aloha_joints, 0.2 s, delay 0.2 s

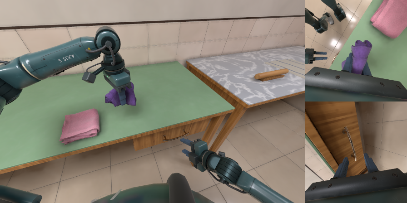R joints 16 45 -55 116 -164 33 -55, 429 -81 743, 62 55 -56, -50 -27 -82, 47. L joints 90 47 -75 107 -85 104 21, 436 197 984, 0 -1 -100, 64 76 -1, 19. Torso joints 336. Base. Camera 113 15 1273, 75 14 -65, 18 -98 0
[1.574, 0.817, -1.314, 1.864, -1.486, 1.815, 0.358, 0.18, 0.284, 0.791, -0.966, 2.024, -2.869, 0.574, -0.959, 0.43, 0.336, 0.000, 0.000, 0.000]

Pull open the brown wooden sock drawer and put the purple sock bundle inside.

[1.575, 0.816, -1.314, 1.864, -1.486, 1.815, 0.351, 0.10, 0.154, 0.679, -0.835, 1.968, -2.851, 0.530, -1.128, 0.43, 0.336, 0.000, 0.000, 0.000]
